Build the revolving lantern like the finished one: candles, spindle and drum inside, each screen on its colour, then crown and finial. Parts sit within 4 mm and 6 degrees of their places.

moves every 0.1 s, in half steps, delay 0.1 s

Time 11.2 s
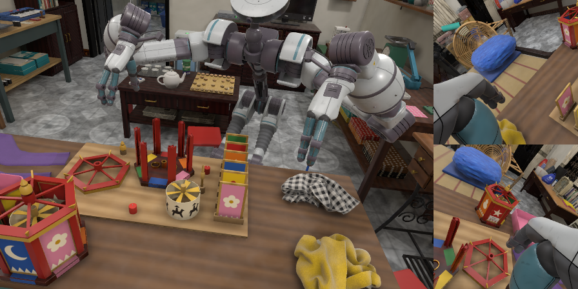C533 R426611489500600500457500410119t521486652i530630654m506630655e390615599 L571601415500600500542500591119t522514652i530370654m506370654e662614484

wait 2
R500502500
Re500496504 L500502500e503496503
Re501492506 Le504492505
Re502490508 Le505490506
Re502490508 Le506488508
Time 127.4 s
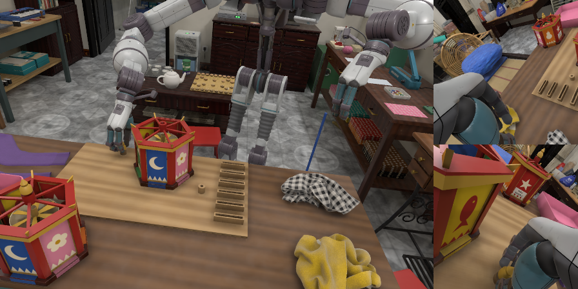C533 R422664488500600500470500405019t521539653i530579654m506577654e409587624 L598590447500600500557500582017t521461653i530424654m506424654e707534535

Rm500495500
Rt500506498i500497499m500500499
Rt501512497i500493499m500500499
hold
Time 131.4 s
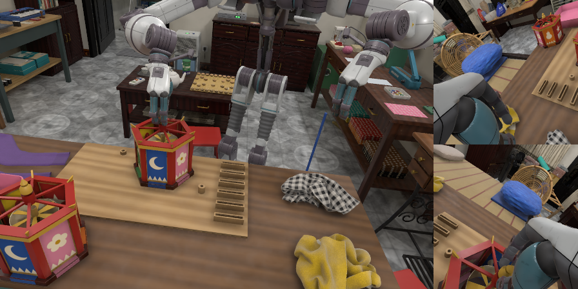C533 R465619466504600495495495400014t521542653i530578655m505574654e414577598 L598590447500600500557500582017t521461653i530424654m506424654e707534535

R500502500t499500500i500500501m501500500
Ri500501500m500501500
Rt500499500
Ri500501500m500501500
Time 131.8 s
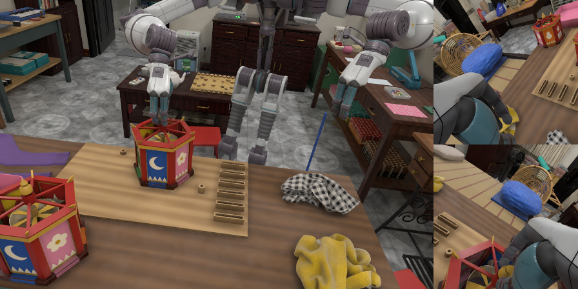C533 R465619466504600495495495400016t521540653i530579655m506575654e414577598 L599590447500600500557500582017t521461653i530424654m506424654e707534535

R500498500t500499500i500501500m500502500
R500488500t500495500i500505500m500506500
R500472500t501493500m500506500
R500444500t501495500i500502500
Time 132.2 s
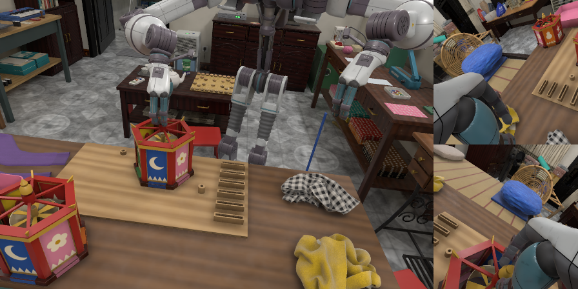C533 R465618466504600495495496400021t521538653i530581655m505578654e414577598 L598590447500600500557500582017t521461653i530424654m506424654e707534535

R500412500t500498500i500499500
R490404511
R474422530500502500500
R450458558503504501500
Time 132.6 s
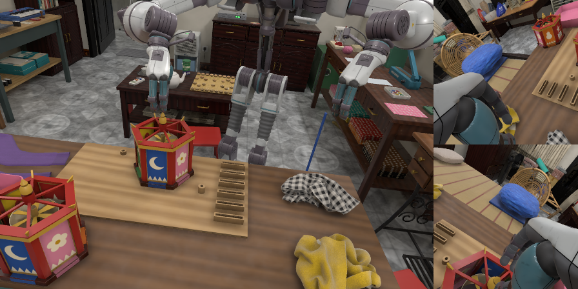C533 R464603466503600495495495400029t521533653i530583655m506582654e412570597 L599590447500600500557500582017t521461653i530424654m506424654e707534535

R424484583503508501500
R407498600503508501500
R402504609503508501500
R405504610503508501500
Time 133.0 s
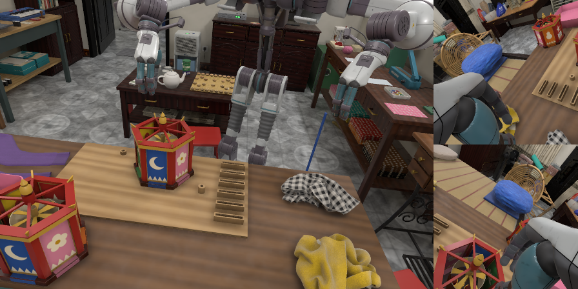C533 R451598481502600496491496401029t521533653i530583655m506582654e403565612 L598590447500600500557500582017t521461653i530424654m506424654e707534535

R407506609503510501500
R409504603503510501500
R412504600504508500500
R426504583504506500500
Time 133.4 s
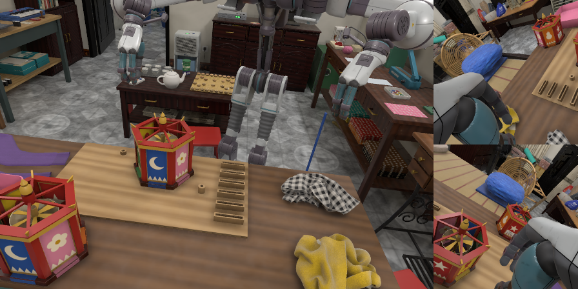C533 R432599503501600496484497401029t521533653i530583655m506582654e397559639 L598590447500600500557500582017t521461653i530424654m506424654e707534535

R447504557503504501500
R472502530502504499500
R490502511502502499500
R498500501
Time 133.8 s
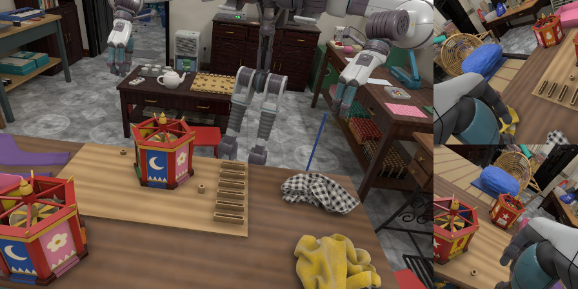C533 R421599517501600498481498402029t521533653i530583655m506582654e395554654 L598590447500600500557500582017t521461653i530424654m506424654e707534535

hold
hold
hold
hold
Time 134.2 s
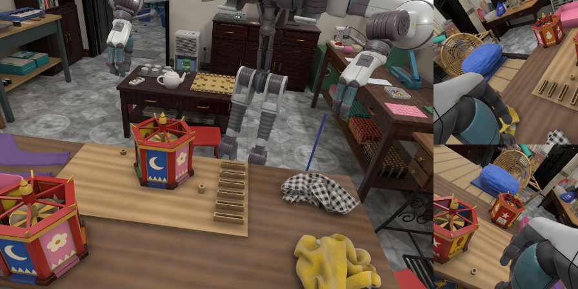C533 R420599517501600498481499402029t521533653i530583655m506582654e395553654 L599590447500600500557500582017t521461653i530424654m506424654e707534535

hold
hold
hold
hold
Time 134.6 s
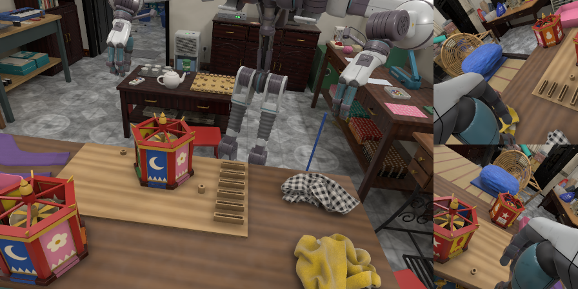C533 R420599517501600498481499402029t521533653i530583655m506582654e395553654 L598590447500600500557500582017t521461653i530424654m506424654e707534535

hold
hold
hold
hold
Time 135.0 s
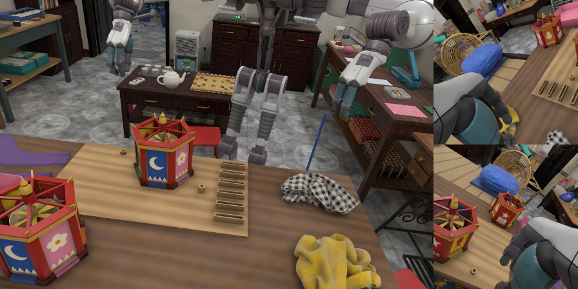C533 R420599517501600498481499402029t521533653i530583655m506582654e395553654 L598590447500600500557500582017t521461653i530424654m506424654e707534535

done
